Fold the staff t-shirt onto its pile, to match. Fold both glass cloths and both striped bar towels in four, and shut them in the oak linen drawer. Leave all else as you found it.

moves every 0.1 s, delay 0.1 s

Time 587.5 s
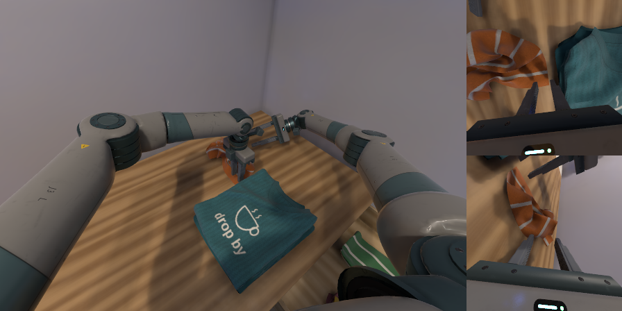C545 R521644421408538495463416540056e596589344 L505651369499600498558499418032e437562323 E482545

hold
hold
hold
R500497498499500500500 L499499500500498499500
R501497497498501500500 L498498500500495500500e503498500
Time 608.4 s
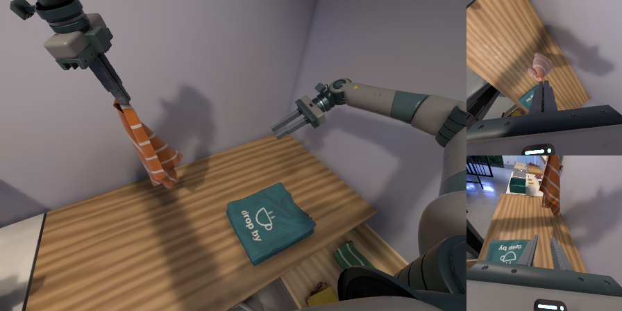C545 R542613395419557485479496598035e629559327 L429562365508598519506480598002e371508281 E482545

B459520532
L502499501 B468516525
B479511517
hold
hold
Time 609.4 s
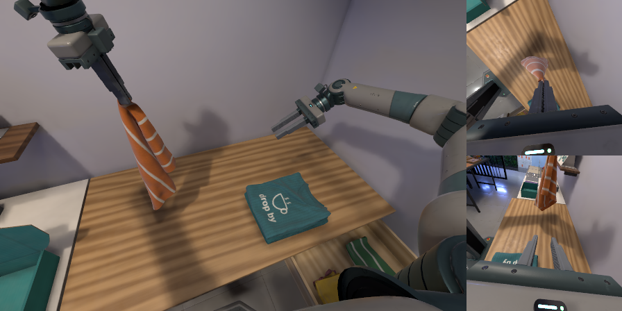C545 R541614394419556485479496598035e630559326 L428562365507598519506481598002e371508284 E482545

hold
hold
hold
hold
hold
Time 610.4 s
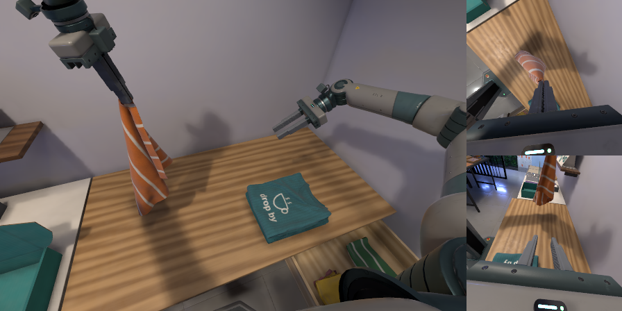C545 R549614393418557489483496599035e635559322 L434562368508598519510481598002e374508292 E485545

E591500
E580500
E552500
hold
hold
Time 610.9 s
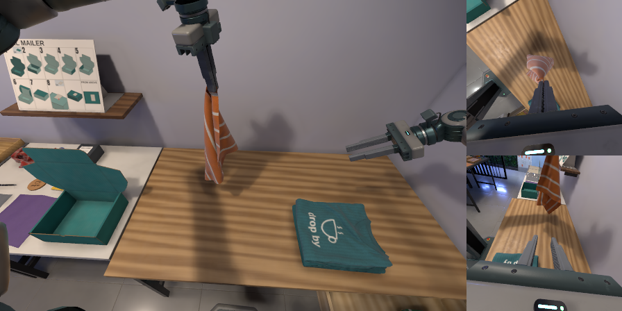C545 R607614361420557520522496597035e659559263 L492562382515598514547481586002e406508334 E507545

hold
hold
hold
hold
hold
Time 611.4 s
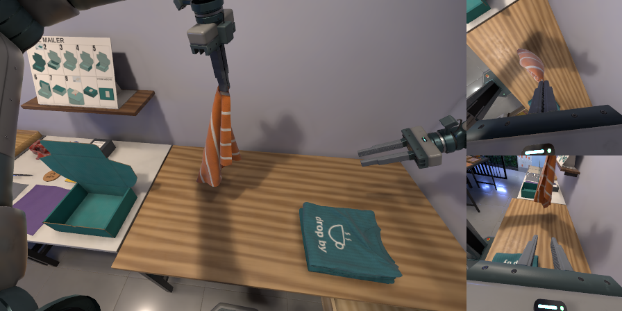C545 R609614359421557522524496597035e659559260 L495562383515598514548481585002e408508336 E508545

hold
hold
hold
hold
hold
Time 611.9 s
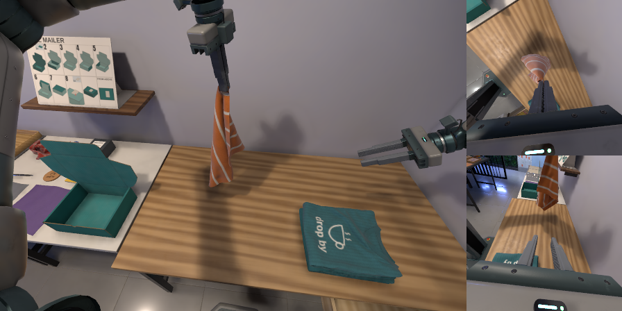C545 R609614359421557522524496597035e659559260 L495562383515598514548481585002e408508336 E508545

hold
hold
hold
hold
hold
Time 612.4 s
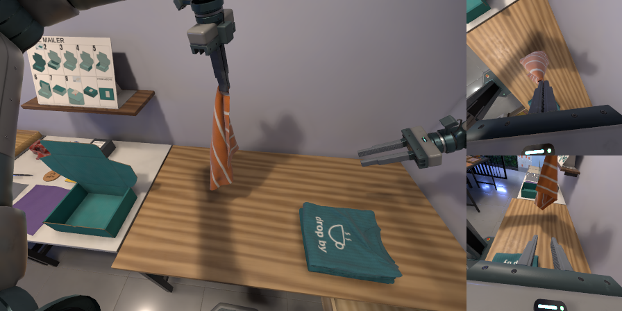C545 R609614359421557522524496597035e659559260 L495562383515598514548481585002e408508336 E508545

hold
hold
hold
hold
hold
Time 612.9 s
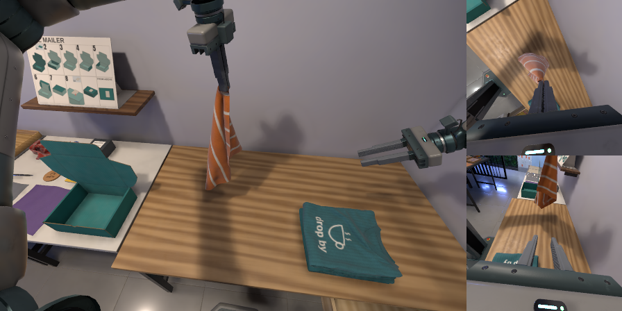C545 R609614359421557522524496597035e659559260 L495562383515598514548481585002e408508336 E508545

hold
hold
hold
hold
hold
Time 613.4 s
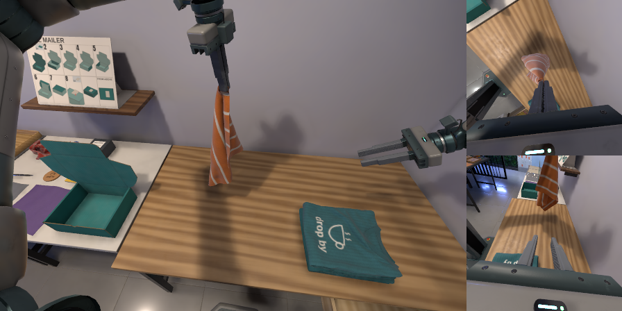C545 R609614359421557522524496597035e659559260 L495562383515598514548481585002e408508336 E508545

hold
hold
hold
hold
hold
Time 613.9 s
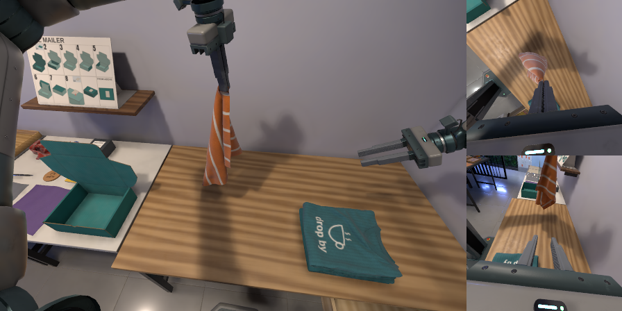C545 R609614359421557522524496597035e659559260 L495562383515598514548481585002e408508336 E508545

hold
hold
hold
hold
hold
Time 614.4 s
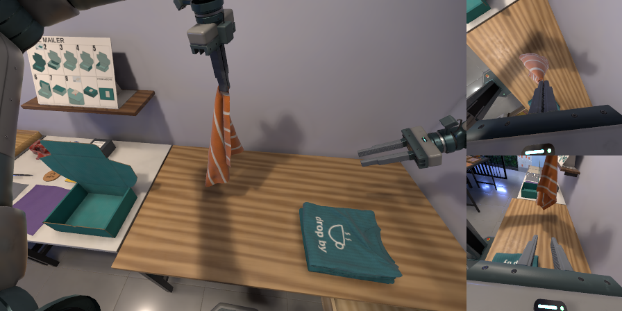C545 R609614359421557522524496597035e659559260 L495562383515598514548481585002e408508336 E508545

hold
hold
hold
hold
hold
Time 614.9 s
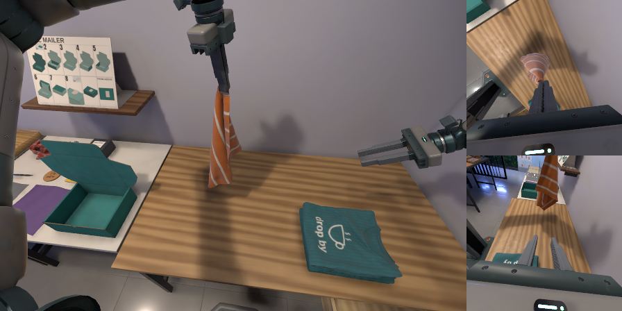C545 R609614359421557522524496597035e659559260 L495562383515598514548481585002e408508336 E508545

hold
hold
hold
hold
hold
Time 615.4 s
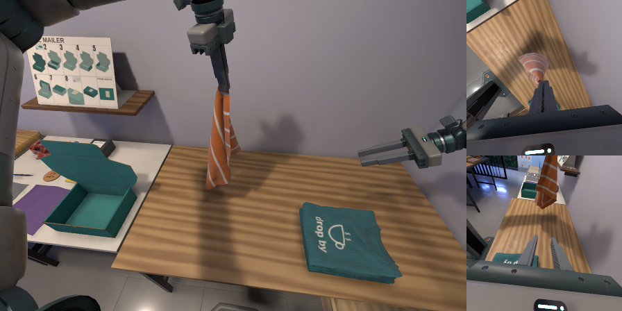C545 R609614359421557522524496597035e659559260 L495562383515598514548481585002e408508336 E508545

hold
hold
hold
hold
hold
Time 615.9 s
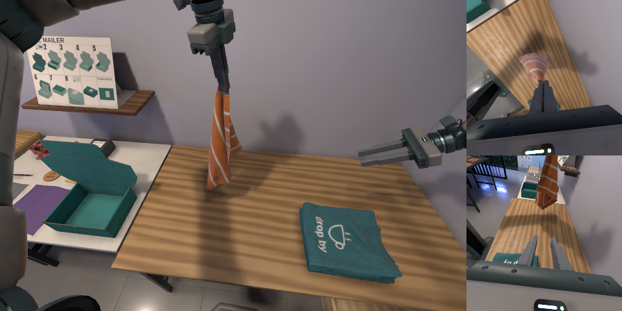C545 R609614359421557522524496597035e659559260 L495562383515598514548481585002e408508336 E508545

hold
hold
hold
hold
hold
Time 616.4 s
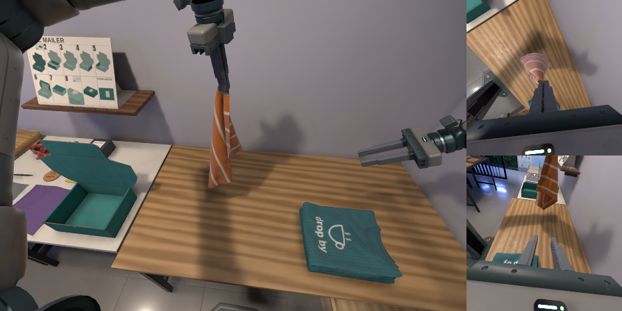C545 R609614359421557522524496597035e659559260 L495562383515598514548481585002e408508336 E508545

hold
hold
hold
hold
hold
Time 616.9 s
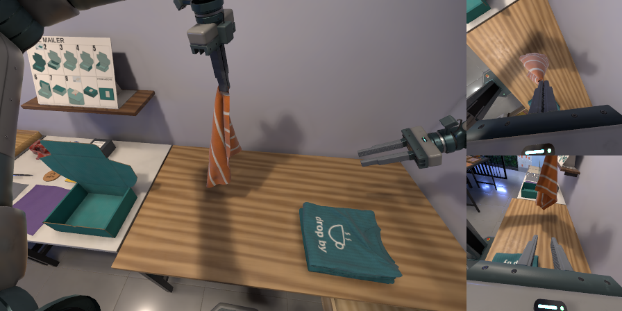C545 R609614359421557522524496597035e659559260 L495562383515598514548481585002e408508336 E508545

hold
hold
hold
hold
hold
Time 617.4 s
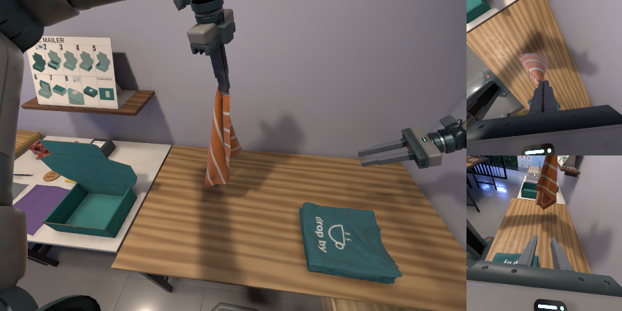C545 R609614359421557522524496597035e659559260 L495562383515598514548481585002e408508336 E508545

hold
hold
hold
hold
hold
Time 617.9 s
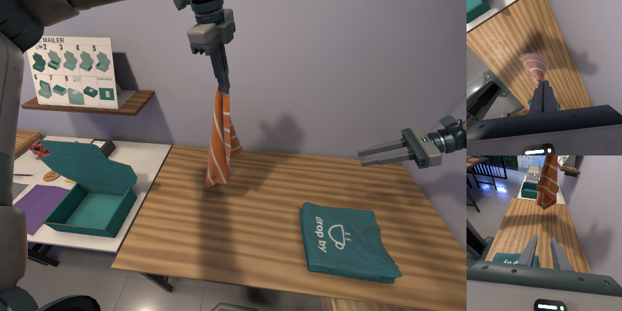C545 R609614359421557522524496597035e659559260 L495562383515598514548481585002e408508336 E508545

hold
hold
hold
hold
hold
hold
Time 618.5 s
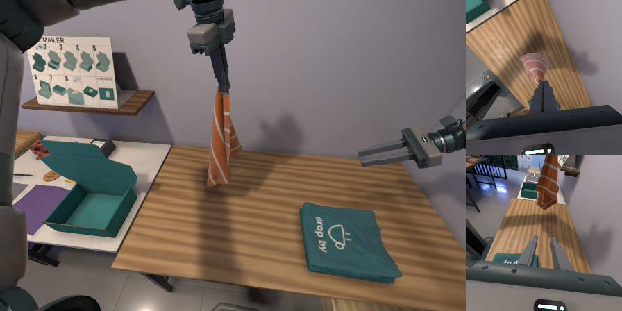C545 R609614359421557522524496597035e659559260 L495562383515598514548481585002e408508336 E508545

hold
hold
hold
hold
hold
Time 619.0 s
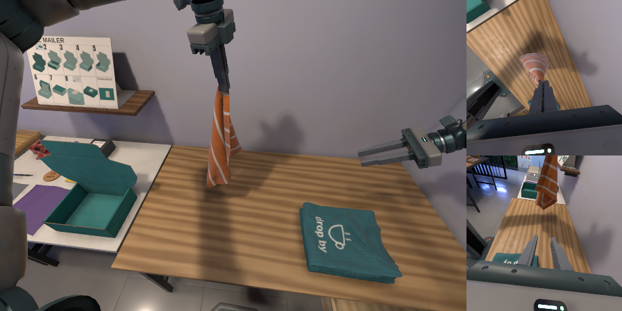C545 R609614359421557522524496597035e659559260 L495562383515598514548481585002e408508336 E508545

hold
hold
hold
hold
hold
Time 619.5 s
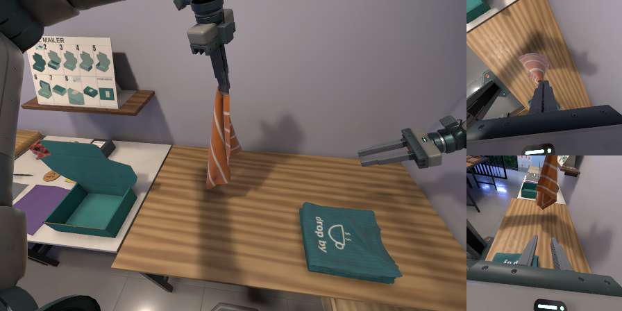C545 R609614359421557522524496597035e659559260 L495562383515598514548481585002e408508336 E508545

hold
hold
hold
hold
hold
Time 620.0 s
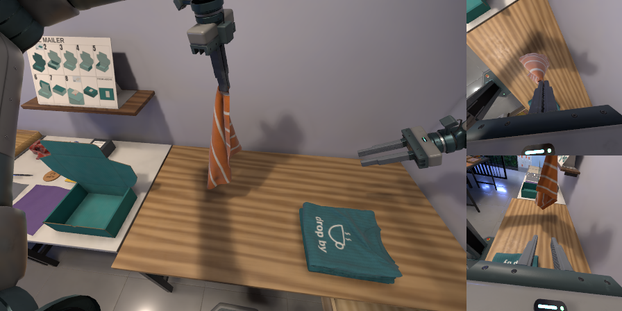C545 R609614359421557522524496597035e659559260 L495562383515598514548481585002e408508336 E508545

hold
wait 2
R493499499500501499500 L499499499500499500500
R486500499499502497500 L499499499500498500500
R476501498498504495500 L498499499500496500500
R467501498497506493500 L498499498500494500500
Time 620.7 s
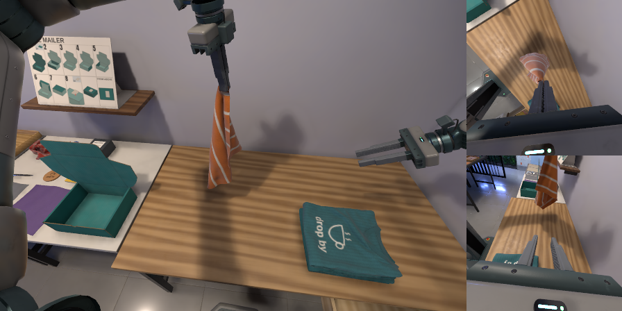C545 R605614359423559523526497596035e659558259 L495562383514598514547481586002e408508336 E508545

R460502497496508492500 L498499498500493500500
R456503496496508491497 L498499498501492500500
R454502496496508491500 L498499499501492500500
R454502496496508491500e494483516 L498499499501492500500e503500501
R454502496495509491500 L499499499500492500500
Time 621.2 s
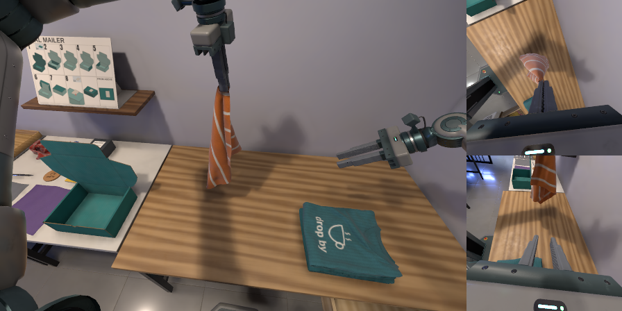C545 R587616359434570527537499593032e659553261 L495562383512598516536480591002e409507336 E508545

R454502495495509491500 L499499499500492500500
R454502494496509493500 L498499499500492500500
R453502494498510495500 L498499499500493500500
R454502492499511498500 L498499498500494500500
R454501491500511500500 L499499498500494500500
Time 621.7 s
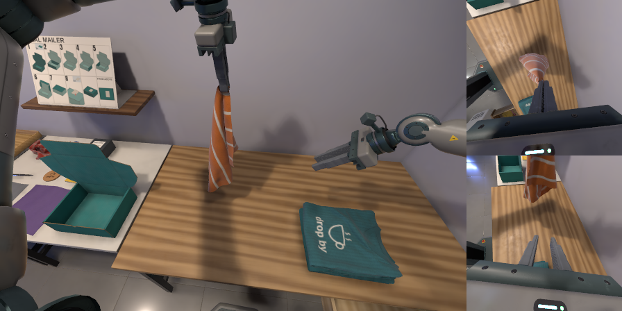C545 R567618357446578532550499586032e655545270 L495562383510598517526481595002e410506335 E508545

R454501489501511501500e486489524 L499499498500494500500e504496499
R453501489501512502500 L499499499501494500500
R453501489501512502500 L499499499501494500500
R454501490500512502500 L499499499500494500500
R454501493501512501500 L499499499500494500500
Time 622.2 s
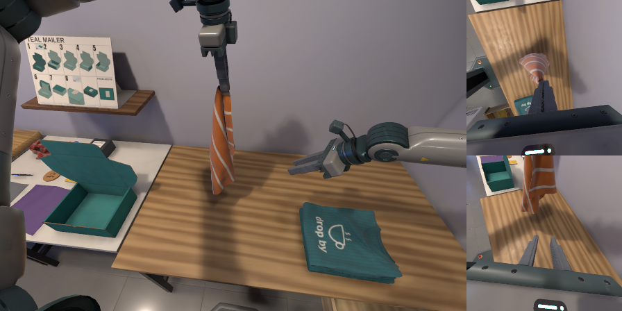C545 R547619353452577542565499576032e649544282 L495562383509598518517480597002e412504335 E508545

R455502497501512502500e474518538 L499499499500494500500
R455502500503511503500e472524538 L499499499500495500500e503500501
R455503502506511505497e471531536 L498499498e504501502
R454504502508511506500e469541533 Le502501501
R455505503509511507500e465546532 L499499498
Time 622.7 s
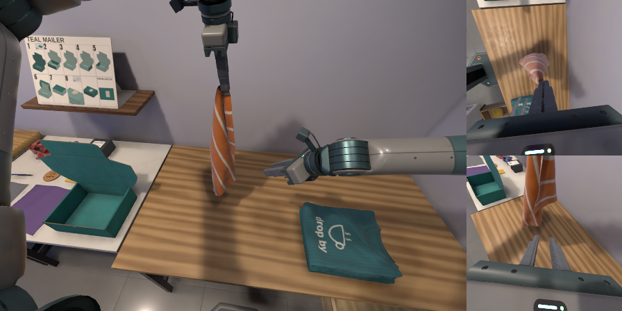C545 R527620353456572554577499564029e637555298 L495562383507598518511481597002e412503335 E508545

R457505503509511508500e463546529
R461506504508510507500e464544525
R468505503507508506500e469537519
R477504502505506504500e477527513
R488501500e487516506
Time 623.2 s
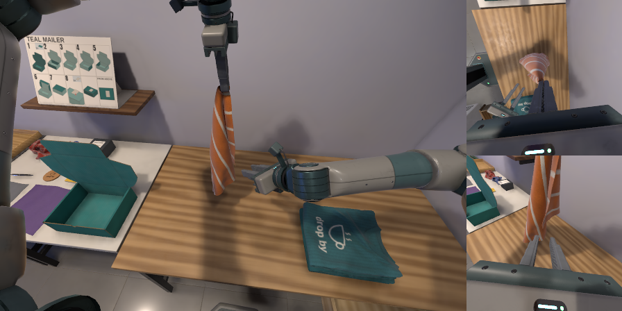C545 R511623355459561567585500552029e623572308 L495562383507598518511481597002e413503334 E508545

hold
hold
hold
hold
hold
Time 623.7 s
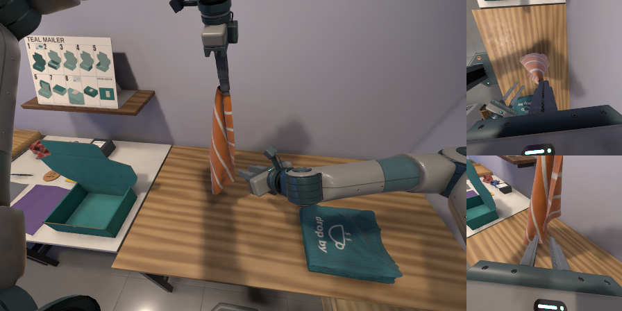C545 R510623355459560568586500551029e622574309 L495562383507598519511481597002e412503335 E508545

hold
R500500499 L500499498
L500499497
hold
R500500499 L500499498
hold
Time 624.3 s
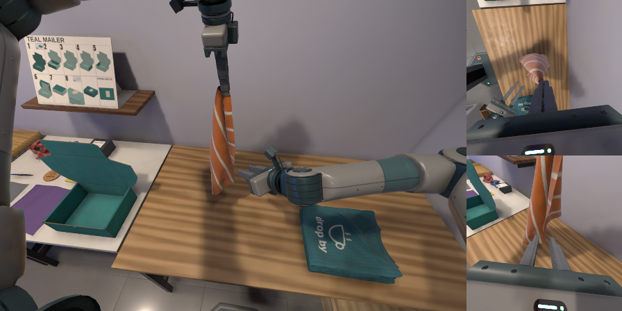C545 R510624356459560568586500551029e622575309 L495562382507598519511481597002e412503334 E508545

hold
hold
hold
hold
hold
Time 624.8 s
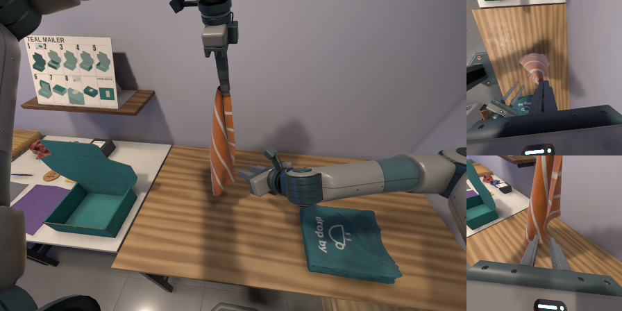C545 R510624356459560568586500551029e622575309 L495562382507598518511481597002e412503334 E508545

hold
hold
hold
hold
hold
